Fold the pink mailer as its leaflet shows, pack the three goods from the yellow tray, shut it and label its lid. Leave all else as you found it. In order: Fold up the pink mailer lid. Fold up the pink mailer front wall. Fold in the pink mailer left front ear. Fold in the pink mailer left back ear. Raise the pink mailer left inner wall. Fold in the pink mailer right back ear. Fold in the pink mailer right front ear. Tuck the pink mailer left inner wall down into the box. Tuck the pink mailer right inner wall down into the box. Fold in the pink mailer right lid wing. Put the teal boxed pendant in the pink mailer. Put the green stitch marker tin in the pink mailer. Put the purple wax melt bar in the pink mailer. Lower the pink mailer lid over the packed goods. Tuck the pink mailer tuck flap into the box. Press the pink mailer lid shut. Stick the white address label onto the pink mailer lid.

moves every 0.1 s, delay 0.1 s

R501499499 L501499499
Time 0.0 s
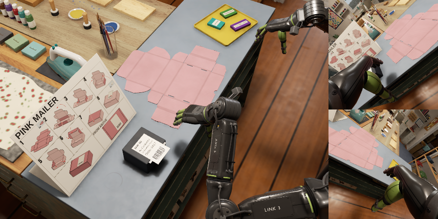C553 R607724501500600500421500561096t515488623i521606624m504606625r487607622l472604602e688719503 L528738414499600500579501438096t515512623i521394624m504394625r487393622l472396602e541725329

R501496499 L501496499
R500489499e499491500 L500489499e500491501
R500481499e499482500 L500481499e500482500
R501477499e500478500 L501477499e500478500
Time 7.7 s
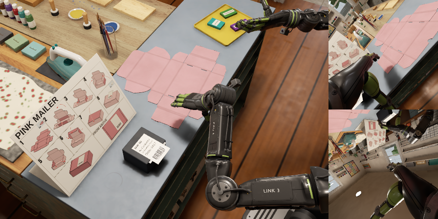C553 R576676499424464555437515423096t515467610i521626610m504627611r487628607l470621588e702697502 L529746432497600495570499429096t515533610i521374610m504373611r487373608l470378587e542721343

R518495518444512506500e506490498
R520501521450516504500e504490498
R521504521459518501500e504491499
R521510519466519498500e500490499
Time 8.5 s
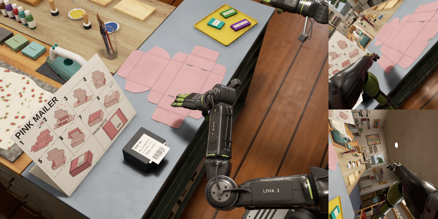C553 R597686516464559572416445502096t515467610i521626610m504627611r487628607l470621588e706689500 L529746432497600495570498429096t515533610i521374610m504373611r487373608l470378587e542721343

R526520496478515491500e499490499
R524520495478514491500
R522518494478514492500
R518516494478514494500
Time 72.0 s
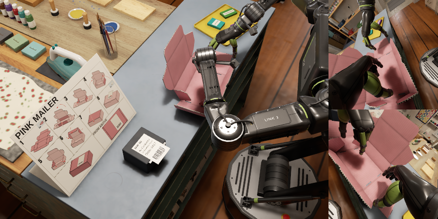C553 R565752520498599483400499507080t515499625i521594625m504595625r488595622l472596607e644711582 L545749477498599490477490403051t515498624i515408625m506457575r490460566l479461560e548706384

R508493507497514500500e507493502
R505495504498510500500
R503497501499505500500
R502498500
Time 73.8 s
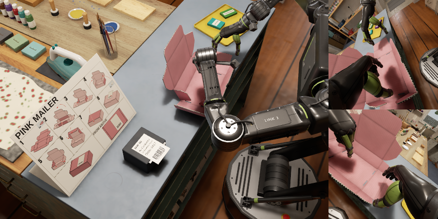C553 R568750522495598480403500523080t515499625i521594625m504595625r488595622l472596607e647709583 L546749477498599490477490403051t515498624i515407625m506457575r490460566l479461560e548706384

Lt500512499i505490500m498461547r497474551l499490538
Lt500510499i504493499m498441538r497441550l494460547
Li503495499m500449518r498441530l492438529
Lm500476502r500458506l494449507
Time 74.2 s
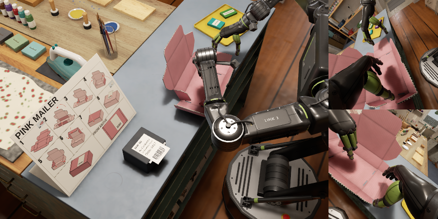C553 R568750522495598480403500523080t515499625i521594625m504595625r488595622l472596607e647709583 L546749477498599490477490403092t515510624i520397625m504411626r487422622l476439607e548706384

Lm500491499r501485498l499474495
Lt500501500m500496500r500492498l500490495
Ri500501500m500499500 Ll500494497
Rt499497500i498504500m500488499r500492500l500499501
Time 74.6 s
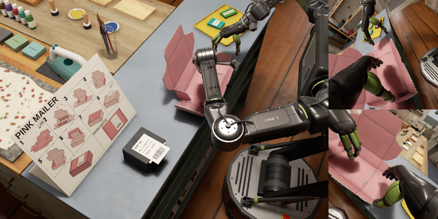C553 R568750522495598480403500523080t515499625i521594625m504595625r488595622l472596607e647709583 L546749477498599490477490403096t515512623i521394624m504395625r488396622l472400605e548706384

Rt500493500i496508500m501461482r500467491l502480504
Rt500490499i495510499m502454463r501449468l506453492 Ll500498499
Rt500492498i496507498m502467456r502457451l507446466
Rm501486471r502480457l504465451
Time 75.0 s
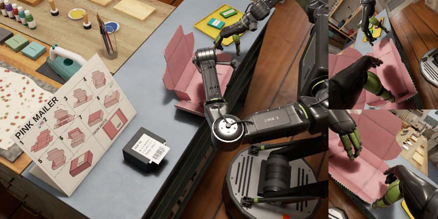C553 R568750522495598480403500523072t515491624i517604624m505551599r489551602l477559609e647709583 L546749477498599490477490403096t515512623i521394624m504393626r487393621l472396602e548706384

Rr501496476l500492461
Rt500499500m500498493l500501484
Rr500499497
Rl501500498
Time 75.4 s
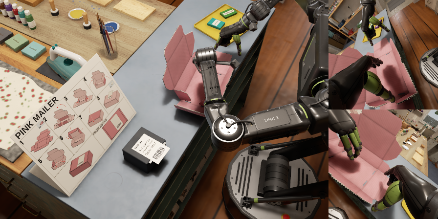C553 R568750522495598480403500523070t515488623i515602625m506544578r490541568l478538562e647709583 L546749477498599490477490403096t515512623i521394624m504393626r487393621l472396602e548706384

hold
Rt500508501i500492500r500500499l500501498 Lt500495501i500504501m500505499r500505500l500503502
R503498500t500512501i500488500l500501499 L500501500
R505499501501499500500t500514501 L500503501t500491501i500507501m500510500r500506500l500507504
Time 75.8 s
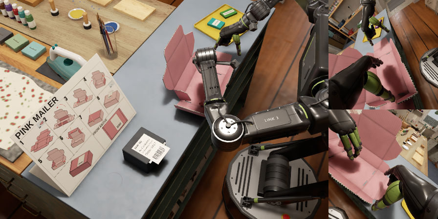C553 R568750522495598480403500523059t515495624i515594626m506543574r490540566l479539560e647709583 L545749477498599490477490403096t515509624i521398625m504397625r487397621l472398603e548706384

R506500502t500511497i499489489 L500504502i500506500m500506500r500506500l500504502
R506503501t500511490i500488482 L500504502t500494500i500511500m500506500r500511500l501509504
R505506498t501513483i501489484 L501504502t500495500i500504500m500505500r500506500l501503501
R504509495499500500500i501497493 L500504501t500489500i500511500m500512500r500511500l501508503
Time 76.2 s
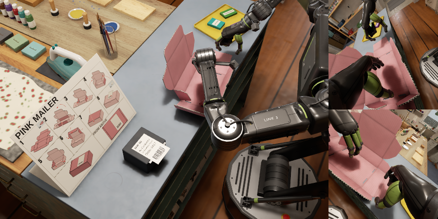C553 R570751523495598480403500523038t515509619i515579612m506543574r490540566l479539560e649709583 L545751478498599490477490403081t515501624i521407625m504404625r487406621l472405607e548707385

R503509494i500499498 L500504501500499500500t500493500i500502500m500503500r500505500l500504502
R503509494t499502499i500498499 L500505501t500498500i500500499m500501500r500502500l500506502
R503510494t499499500i500500499 L501508500t500497500i500501500m500501500r500503500
R503510494t500501499i500499500 L501511499t500484500i500509500m500507500
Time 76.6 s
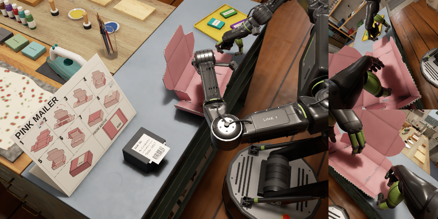C553 R571756521495598480403500523029t516516608i516576607m506543574r490540566l479539560e649711583 L545754479498599490478490403069t515494624i521410625m504410625r487412621l473414610e548709386

R503509494i500501500 L501513498t500496500i500505500m500505500
R502509494 L500514499t500493500i500505500
R502509494 L500513499t500506500i500499500
R502509494 L501513499i500499500
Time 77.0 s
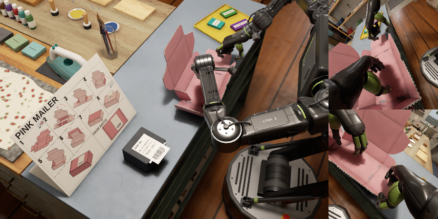C553 R572761519495598480403500523029t516517607i516577607m506543574r490540566l479539560e648714582 L545760479498599490478490403055t515486625i521417625m504415625r487415621l474416611e548712386

R503509494 L501513499
R503510494 L501514498e501504500
R503510493 L501515496
R502510493 L501515495
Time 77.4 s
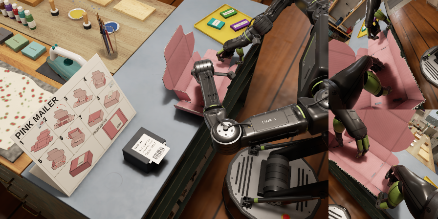C553 R573766516495598480403500523029t516517607i516577607m506543574r490540566l479539560e647717581 L545767479498599490478490403060t515490625i521416625m504415625r487415621l474416611e549715386

R502509494 L501516495
R498507497500499500500 L501516495m500500501
R485499504500495500500
R471491508500492500500 L501515494i500498501
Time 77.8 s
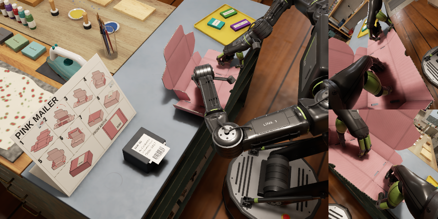C553 R572768515496598479402500521029t516517607i516577607m506543574r490540566l479539560e646718581 L545769479498600493478493403059t515490625i521417625m504417624r487415621l474416611e549717385

R465488501500489500500
R466490491500488500500 Li500497502
R471494484500489500500 Li500497501m500498502
R476497478500491501500e470503490 Li500496501
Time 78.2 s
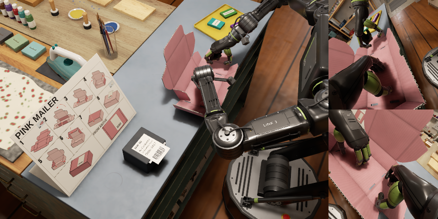C553 R557764513500598479400501503029t516517607i516577607m506543574r490540566l479539560e635718578 L545769479498600495478494403059t515491625i521417625m504416625r487415621l474416611e550717384

R483499476500497501500
R491500482500502500500
R501500500500501500500 Lm500498502
R509499517 Li500496501
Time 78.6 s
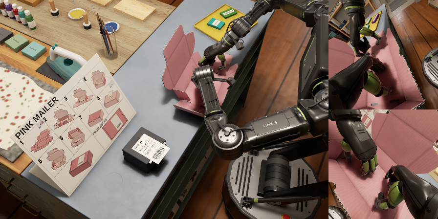C553 R553764507500598479400500500029t516517607i516577607m506543574r490540566l479539560e628720576 L545769479498600495478495403059t515491625i521417625m504416625r487415621l474416611e550717384

R516499524500503500500
R521501522500507500500 Li499496500m500498501
R521502516500508500500 Li499495500
R517502509500507500500 Lm500497501
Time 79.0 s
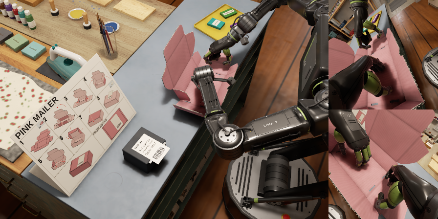C553 R561764516498598479400500508029t516517607i516577607m506543574r490540566l479539560e640717580 L545769479498600495478495403059t515491625i521417625m504416625r487415621l474416611e550717383

R508501503
Li500495500
Li500495500
hold
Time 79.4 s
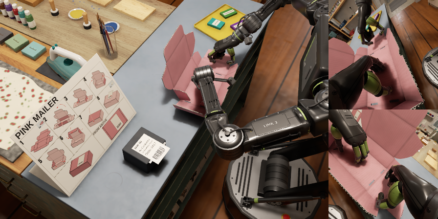C553 R563765517497598479401500511029t516517607i516577607m506543574r490540566l479539560e642717580 L545769479498600495478495403060t515491625i521416625m504416625r487415621l474416611e550717383

hold
Li500494501
R499500501
Li500494500
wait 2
R494495511499498500500t499495506i499507509
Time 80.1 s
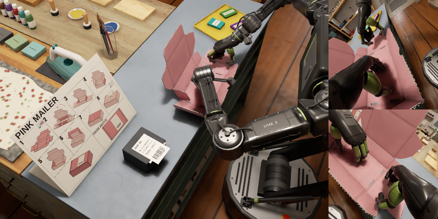C553 R563765517498598479401500511029t516517607i516577607m506543574r490540566l479539560e642717580 L545769478498600495478495403060t515491625i521416625m504415625r487415621l473416611e550717383

R488491521497496501500t500490514i499517518
R486490526496495501500t499483517i500514516 Lm501498502
R487490526496494502500t500486511i500507507
R487489526495493502500t502491504i500502501
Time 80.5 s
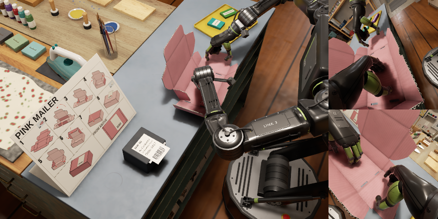C553 R559762525498597476400499506047t516507620i515593624m506543574r490540566l479539560e646713582 L545769479498600495478494403060t515491625i521416625m504415625r487415621l473416611e550717383

R486490525495493502500t501498500i500502500
R482493524496493501500t500499500
R480497522498492499500t498499500 Li499494501
R477503517499492498500
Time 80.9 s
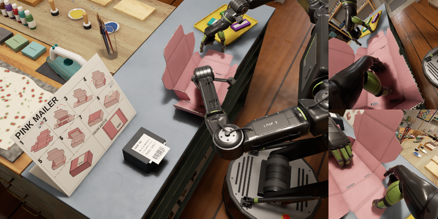C553 R552758537499595469400497494056t516498624i515595625m506543574r490540566l479539560e646711582 L545769479498600495478494403060t515491625i521416625m504415625r487415621l473416611e550717383

R475509512499491497500
R475515507499491498500 Li499493500m500498502
R480517502498493499500e476509492
R499512495499499499500e497501499
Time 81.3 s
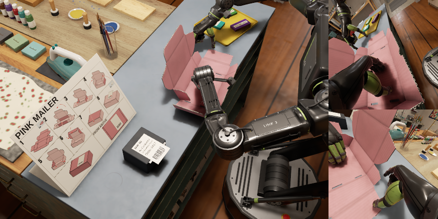C553 R543761541505594467402499483057t515498624i515595625m506543574r490540566l479539560e637714580 L545769479498600495478495403060t515491625i521416626m504416625r487415621l473416611e550717383

R517504489500505500500
R527501486501508501500 Li499492500
R527500485501509500500
R520500484501510500500
